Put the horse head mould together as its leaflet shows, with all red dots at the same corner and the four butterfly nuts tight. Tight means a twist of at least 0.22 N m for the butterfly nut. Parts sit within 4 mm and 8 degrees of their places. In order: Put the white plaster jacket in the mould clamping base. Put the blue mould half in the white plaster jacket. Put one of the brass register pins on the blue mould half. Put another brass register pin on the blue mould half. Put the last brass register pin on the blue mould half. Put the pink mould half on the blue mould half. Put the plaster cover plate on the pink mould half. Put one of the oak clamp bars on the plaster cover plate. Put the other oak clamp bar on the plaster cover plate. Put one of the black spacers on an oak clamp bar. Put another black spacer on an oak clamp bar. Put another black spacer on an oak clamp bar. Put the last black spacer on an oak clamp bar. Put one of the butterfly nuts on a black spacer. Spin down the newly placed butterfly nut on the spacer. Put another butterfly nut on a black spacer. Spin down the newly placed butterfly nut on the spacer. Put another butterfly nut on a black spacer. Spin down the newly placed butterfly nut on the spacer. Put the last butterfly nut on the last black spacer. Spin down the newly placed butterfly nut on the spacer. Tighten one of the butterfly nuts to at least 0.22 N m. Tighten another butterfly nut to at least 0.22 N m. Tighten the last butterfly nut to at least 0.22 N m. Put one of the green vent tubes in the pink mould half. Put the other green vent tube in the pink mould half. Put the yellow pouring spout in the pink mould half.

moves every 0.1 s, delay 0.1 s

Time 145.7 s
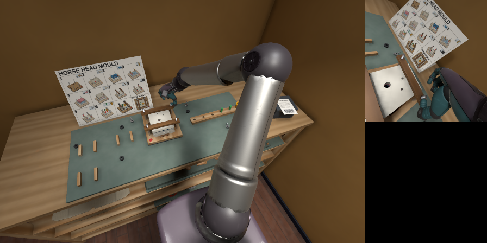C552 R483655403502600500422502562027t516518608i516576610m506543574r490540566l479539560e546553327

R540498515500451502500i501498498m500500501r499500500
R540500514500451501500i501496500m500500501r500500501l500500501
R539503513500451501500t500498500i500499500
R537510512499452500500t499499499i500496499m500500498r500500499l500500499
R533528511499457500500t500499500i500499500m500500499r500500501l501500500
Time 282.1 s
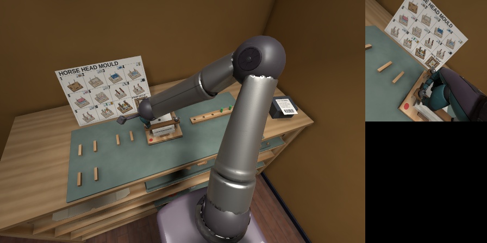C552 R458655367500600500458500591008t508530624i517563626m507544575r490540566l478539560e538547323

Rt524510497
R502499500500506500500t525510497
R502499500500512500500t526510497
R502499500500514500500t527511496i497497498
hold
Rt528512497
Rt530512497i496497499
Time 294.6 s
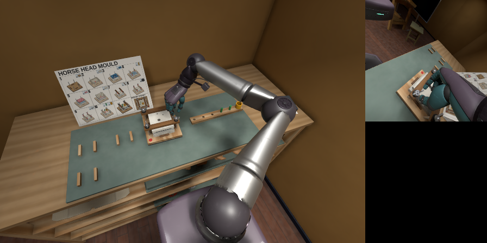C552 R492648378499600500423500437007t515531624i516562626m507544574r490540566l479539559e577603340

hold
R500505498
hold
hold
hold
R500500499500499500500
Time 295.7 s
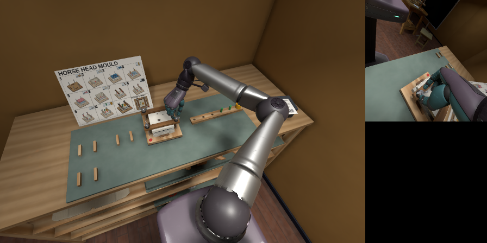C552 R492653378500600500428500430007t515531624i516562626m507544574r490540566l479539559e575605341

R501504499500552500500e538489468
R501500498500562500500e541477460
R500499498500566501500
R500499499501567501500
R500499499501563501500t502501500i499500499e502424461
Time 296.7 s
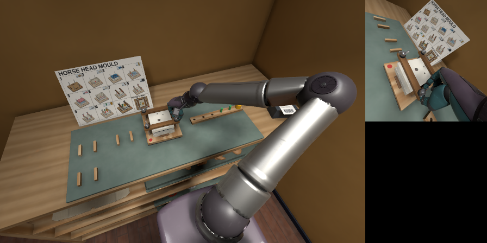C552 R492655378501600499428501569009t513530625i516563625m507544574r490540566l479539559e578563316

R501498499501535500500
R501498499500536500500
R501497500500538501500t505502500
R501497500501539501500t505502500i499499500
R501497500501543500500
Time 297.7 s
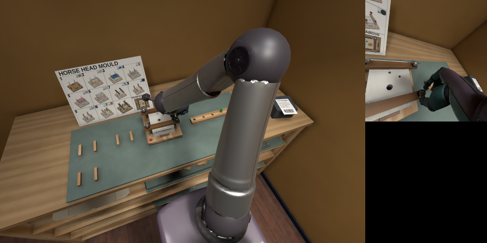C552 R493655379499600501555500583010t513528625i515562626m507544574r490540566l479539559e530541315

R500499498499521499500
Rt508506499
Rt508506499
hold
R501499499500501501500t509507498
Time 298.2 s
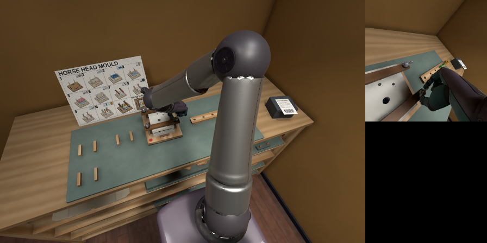C552 R493655378500600500569499572009t513530625i515563626m507544574r490540566l479539559e528543318

R502499499500508501500
R502499499500518501500i499498499
R502499499500526500500t509507499
R502499499500530500500
R501499499500524500500t509508498e492511514
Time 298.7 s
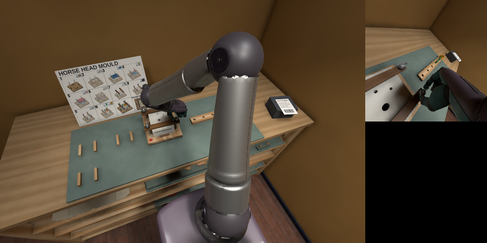C552 R493655378500600500582500557009t514530624i515563625m507544574r490540566l479539559e526544320

hold
R501499499500506500500t510508498
R502499499
hold
Rt511509498i499497499
R502499499500504500500
R502499499500512500500t512509498
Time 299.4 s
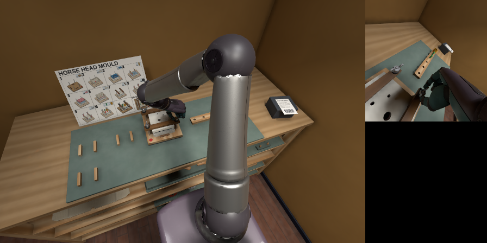C552 R493655378500600501590500544009t513530624i515563625m507544574r490540566l479539559e524547323

R502499499500521500500
R501499498500528500500t513510498
R501499498499528500500
R502499497499520500500t518511498i498497500
Rt519511498
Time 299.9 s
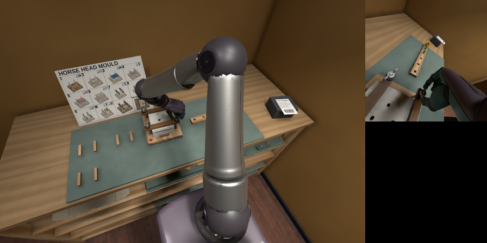C552 R493655378500600501598500520009t508529624i517563625m507544574r490540566l479539559e521549326

Rt520512498
Rt522513497i497498499
hold
Rt523514496i496498499
R502500497499489500500t524514496e506497498
R502500497499470500500t525514496
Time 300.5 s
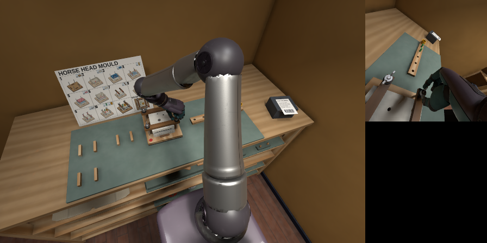C552 R493655378500600501599500516008t507530624i517563626m507544574r490540566l479539559e521550326

R502499497500453500500t526514496i496498499
R502499498500445500500t527514495i496497499e522479473
R502491498500455500500t524514494
R501480500i497497499
R498462502500486500500t516513494
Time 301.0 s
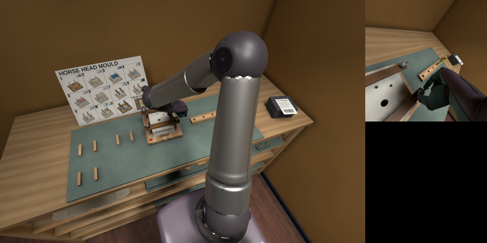C552 R493653377500600500570500571008t524531624i515564626m507544574r490540566l479539559e528542317

R495445504500488501500i497496498
R490452503500478501500t497500501i499499499e513481463
R486469504500466500500t485490505i499501500e515487471
R481489505500457500500t483488505i500502500
R479499507500453500500t488492503
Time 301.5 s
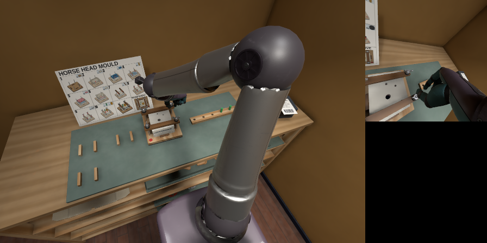C552 R489638380500600500546500589001t527537623i515562625m507544574r490540566l479539559e532536305

R479504506500451500500t491496501i500501500
R479505506501451501500e524506507
R479506506500451501500e533513517
R479506506500451501500e545524529
R478506507500450501500e556538541
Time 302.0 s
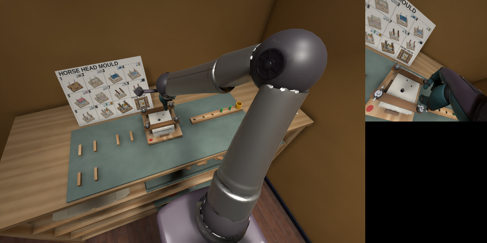C552 R480640382501600499478501597007t515531624i515563625m507544574r490540566l479539559e540537305

R478505507501450501500e564554550
R479504508501451502500e565571556
R479504508500451502500e555584558
R479505507500451501500e539589556
R478505506500450501500e518587552
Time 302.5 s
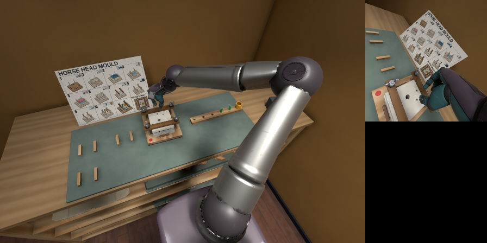C552 R470642386500600500419501559007t515531624i515563625m507544574r490540566l479539559e564560325

R478506506500450501500e498580548
R478506506500450501500e481569543
R478506506500451500500e466558539
R478506506500451500500
R478506506500451500500
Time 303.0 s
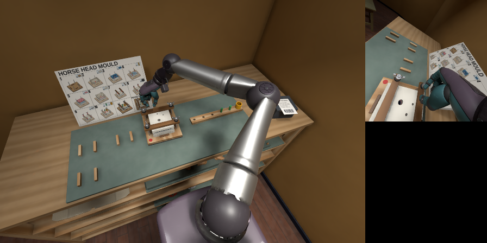C552 R460645389500600500401500484007t515531624i515563625m507544574r490540566l479539559e560596348

R478506506500451500500
R479506505500454500500
R481506504500459500500e435516512
R486508503500469500500
R491511501500479500500
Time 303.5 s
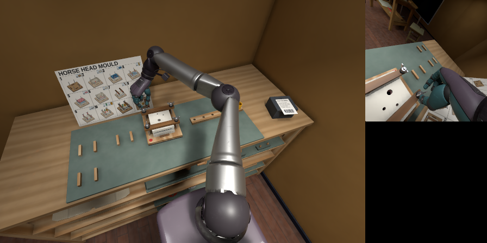C552 R452647391500600500427500431007t515531624i515563625m507544574r490540566l479539559e538603355

R496510500500488500500
hold
hold
hold
R501507500
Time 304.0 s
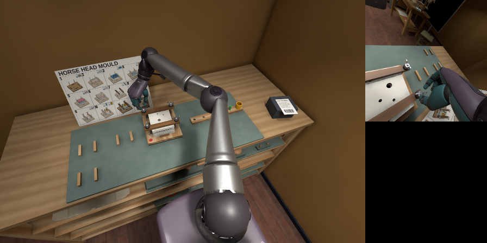C552 R451650392500600499438499421007t515531624i515563625m507544574r490540566l479539559e529606356

R501514500501504500500
R501514500501522500500
R501508500501543500500e553498494
R502501499500559500500e565488489
R502499499500566501500
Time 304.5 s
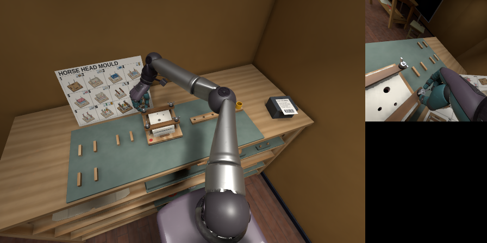C552 R451655392501600501418501442007t515531624i515563625m507544574r490540566l479539559e536606355

R501498498500566501500e550461480
R500498499501564502500
R500498499501559502500
R500499499501554502500t502501500e491424473
R501499499501550501500
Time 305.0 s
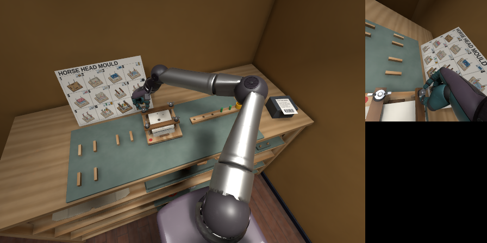C552 R450655392501600500405501530009t513529625i516563625m507544574r490540566l479539559e554588348

R500500498500548501500t503502500e446417464
R501499499500548501500i499499501
R501498499500549501500
R501497500501552500500t504503499
R501497500501555500500t505503499
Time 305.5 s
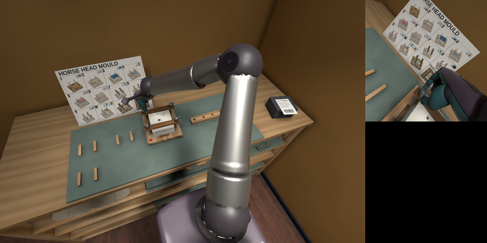C552 R451655392500600499446501584008t513530625i515563626m507544574r490540566l479539559e534556333

R501497500501560500500i499500499e442492484
R501498500501564500500
R501498500501567499500i499500499
R501498499501566499500t504504499i499499499e451524509
R500498498500550499500t505505500
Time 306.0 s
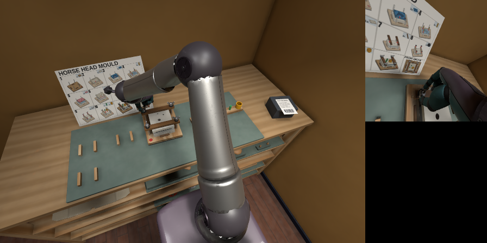C552 R451655393499600500540501591010t514529624i515563625m507544574r490540566l479539559e506553327

R500499497500529499500i499499500
Rt506506499
hold
Rt507506498
R501499499
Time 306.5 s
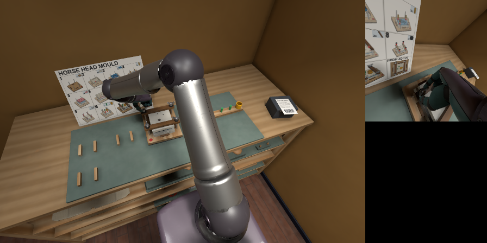C552 R451655392500600501562500579009t514530625i515564626m507544574r490540566l479539559e501557328

R501499499499505500500i500497499
R501499500500515500500
R502500500500526500500
R502500500500532500500i500497499
R501499500500531500500i500497499
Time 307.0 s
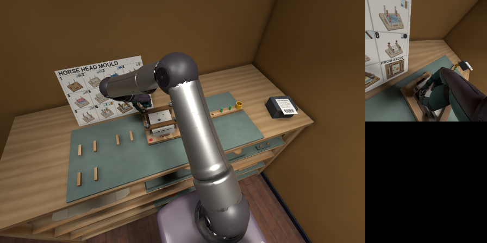C552 R451655392500600500575500566009t514530624i515564626m507544574r490540566l479539559e498559329

R501499499500521500500t507506499
hold
Rt506505499i500496499
Rt505506499i500495499m500499498r500500498l500500498
Rt504505499m500500497r500500497
R502499499500502500500l500500497
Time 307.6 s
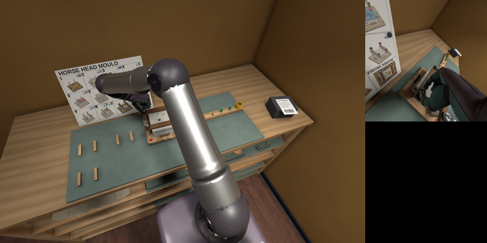C552 R451655392500600500588500548009t511530624i516563625m507544573r490540565l479539558e493564330

R502499499500513500500m500500497r500500497e495511507
R502500499500526500500
R501500498499526500500m500500497r499501498l500501499
R501500497499518500500
hold
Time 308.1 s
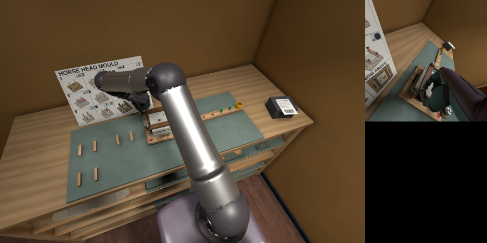C552 R451655393500600501596500529009t506529623i517562625m507544570r490540561l478539556e491568333

hold
hold
R502499497499482500500
R502499497499463500500t510504500i498497499m500500501r500500501l501500500e519475491
R502499497500448500500t509501501i498500500m500500503r500500502l501500502
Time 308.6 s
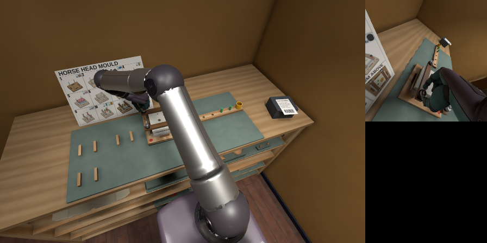C552 R451655392500600500594500533009t506530623i517562625m507544568r490541561l478540555e492566331

R502498498500446500500t507499501i499502500m499500505l500500502
R501488498500461500500i499503500m499500505r500500502
R501475499500478500500r500500502l500500502e521480489
R503455499r500500502e518480487
R510443501500496500500r500500502e522477483
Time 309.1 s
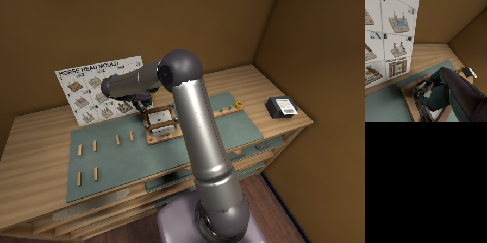C552 R451652392500600500562500579011t515529625i515565625m506544574r490541563l478540558e501556327

R531451504500491501500l501499501e533471479
R554471507500485500500r500499501e546470476
R572495510500480500500
R578511511500478500500
R579520510500477500500
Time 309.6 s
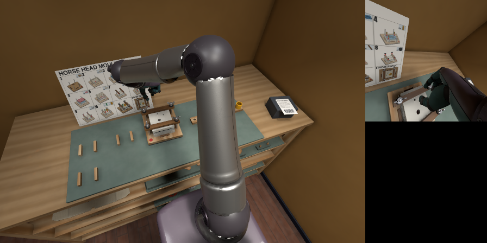C552 R465636395500600500549500587011t515528625i515566625m506544574r490540566l479539559e516544319

R580523510500477500500e544489485
R580523510500476500500e544494489
R580523510500477500500e545499493
R579523510500477501500
R579524510500477501500
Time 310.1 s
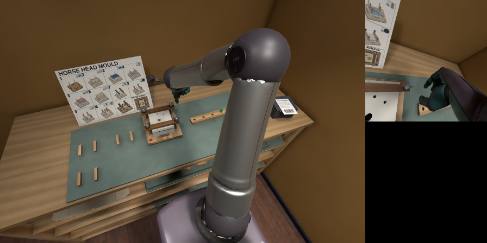C552 R498645400500600500516500599011t515528625i515566625m506544574r490540566l479539559e534540312

R580524510500477501500
R580524511500477500500e592537502
R580523511501477500500e609555496
R579522511501477500500e613572488
R573520510501479501500
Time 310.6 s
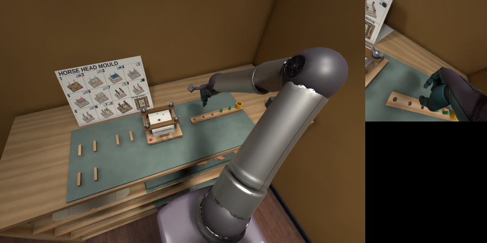C552 R531656404500600499483501598011t515528625i515566625m506544574r490540566l479539559e566551313

R563519508501482501500
R544518505501487500500
R527517502501491500500
R512512500
hold
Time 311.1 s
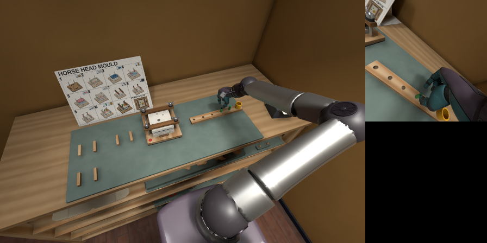C552 R554665408499600500460500592011t515528625i515566625m506544574r490540566l479539559e595578307

hold
hold
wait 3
R498499499
hold
hold
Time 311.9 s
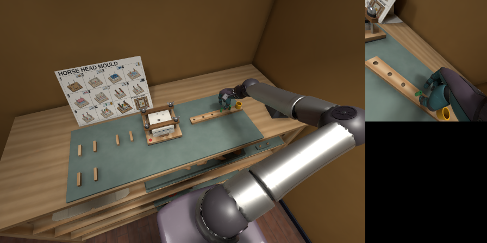C552 R555666408499600500458500591011t515528625i515566625m506544574r490540566l479539559e597580307

hold
R499503499
R499506499500500499500
R499508499
R499507499
R499508499
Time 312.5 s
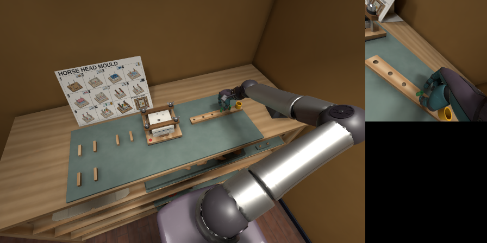C552 R555668408500600500458500591011t515528625i515566625m506544574r490540566l479539559e596580308

R499509498
R500510498
R500510499
hold
R499503499
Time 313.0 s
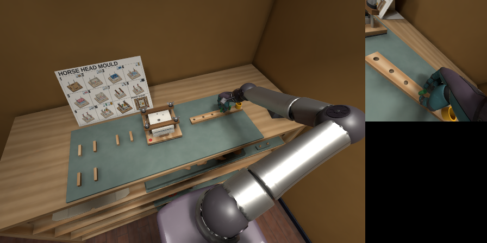C552 R555673408500600500458500591011t515528625i515566625m506544574r490540566l479539559e596582310

hold
hold
hold
R500499499t500506500i500495500
hold
Rt500506500i500495500
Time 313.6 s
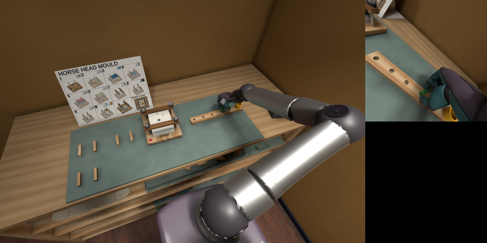C552 R555673408500600500458500591006t515532625i515562626m506544574r490540566l479539559e596582310

Rt500505500i501494500
Rt500505500i501495500
Rt500503500
Rt500505498i500496498m500500499
Rt501506497i501494497m500500497r500500497l500500498
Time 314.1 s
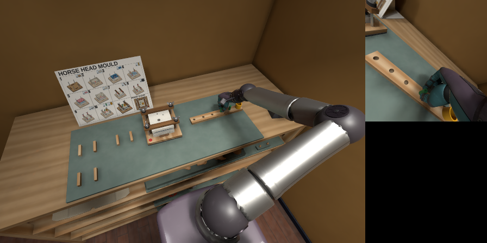C552 R555673408500600500458500591001t515535625i516559626m506544574r490540566l479539559e596582310

R500498499t501509497i501493497
R499492499i501492498m500500497r500500497l501500497
R499483499i501493499m500500497r500500497l501501497
R499469499m500500497e500490491
R496458498500499500500e500487488
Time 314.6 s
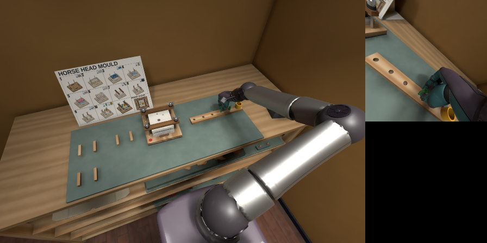C552 R555669408500600500458500591000t515537624i516559626m506544569r490540561l479540555e596580309

R482452495500492500500t501507498i501492497m500500497r500501498l500501498
R464452492500483500500
R443461488500474500500
R429472486500467500500e497513517
R422480484500464500500e494519527
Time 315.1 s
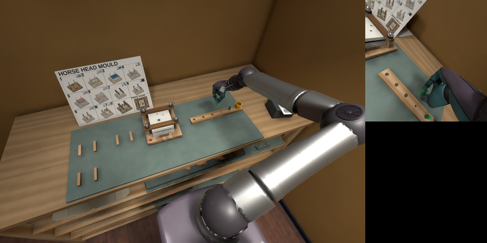C552 R543652406500600500441500581000t515536624i516559626m506544567r490541559l479541554e596577307

R420483484500463500500e489521534
R420484484500462500500
R419484484500462501500
R419484484500462501500
R419484483499463500500e461517549
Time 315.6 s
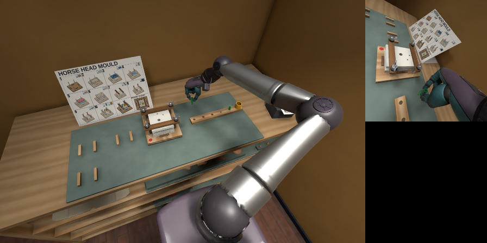C552 R509645400500600500407500538000t515536624i516559626m506544567r490541559l479541554e590584320

R420485483499463500500
R421487484500463500500
R425494485500465500500
R433504486500469500500
R454519490500479500500e460520527
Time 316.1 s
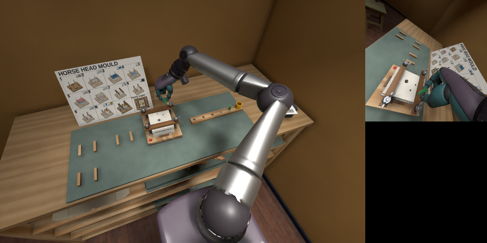C552 R473641393501600500402501481000t515536624i516559626m506544567r490541559l479541554e566591344

R475530494500488500500e479523516
R491531497
R498525498
R500515499
hold
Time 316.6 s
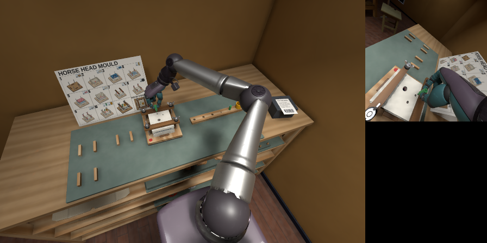C552 R467651391501600500405501470000t515536624i516559626m506544567r490541559l479541554e561598348

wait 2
R500499499
hold
R501501499499500502500
R503503500498500505500
R504505501498500506500
R503505500498500504500
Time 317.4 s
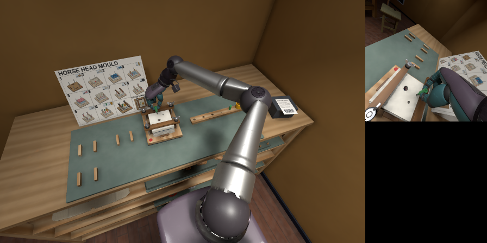C552 R467653391499600499404499470000t515536624i516559626m506544567r490541559l479541554e562600348

R501505499
R499506499
R499505499
R500503499
hold
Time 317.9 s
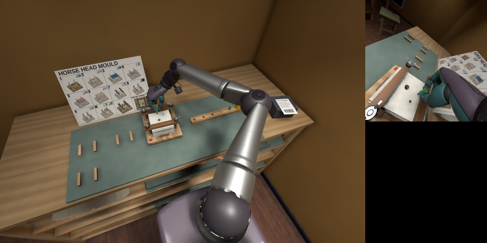C552 R467656392495600497405495471000t515536624i516559626m506544567r490541559l479541554e563603348

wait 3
R501500499
hold
hold
R500503499
R500506499
R500508499
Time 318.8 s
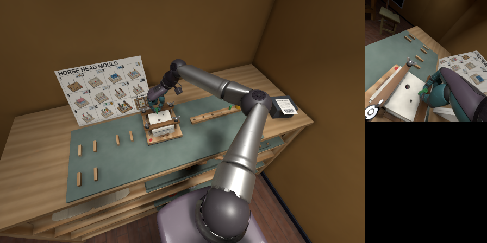C552 R468656392495600497405495471000t515536624i516559626m506544567r490541559l479541554e563603348

R500508499
hold
hold
hold
R501500499t500505499i501494499r500501500
